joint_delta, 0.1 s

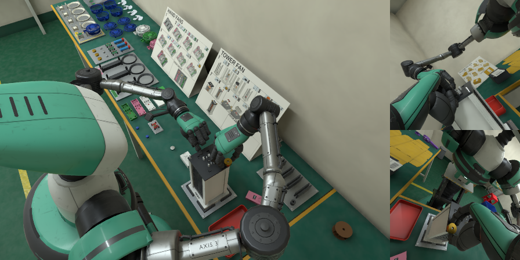R joints 106 31 -93 84 133 -104 -107, 425 -86 249, 1 1 -100, -97 26 -1, 25, tips 14 27 124, 24 66 125, 6 67 125, -10 40 66, -22 39 60. L joints 62 61 -66 121 147 -36 -77, 378 0 239, 0 -71 -71, 2 71 -71, 0, tips 21 -44 80, 17 -51 125, 6 -43 75, -10 -40 66, -22 -39 60. Torso joints 247. Base. Camera 117 -419 985, 31 53 -79, 83 -55 -4

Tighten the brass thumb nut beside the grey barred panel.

R512513483501519520531497t501499501i500495500m500495501r500500499l501500500 L499495495496494503499500t500500500i498499500m500500501r500500501l500500500
